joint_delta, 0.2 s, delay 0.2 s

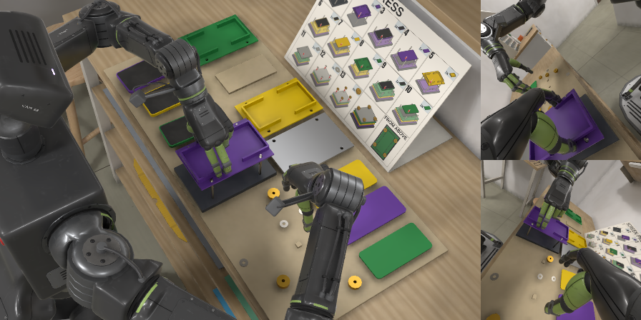R joints 76 63 -66 107 107 -72 -33, 434 -208 129, 0 0 -100, 25 97 0, 82, tips 15 -1 125, 24 95 126, 6 96 125, -10 40 66, -22 39 59. L joints 68 34 -65 123 80 -73 -9, 357 6 100, 11 0 -99, 0 100 0, 79, tips 16 -1 125, 24 -95 126, 6 -95 126, -10 -43 56, -22 -42 51. Torso joints 335. Base. Camera 3 -709 1191, 30 50 -81, 86 -52 0

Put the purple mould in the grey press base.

R500499500498500500499501t500500500i500501500m500499500r500500500l500500500 L485502490500482511494485t502457494i499523500m500523497r500501500l501500500 B500500500
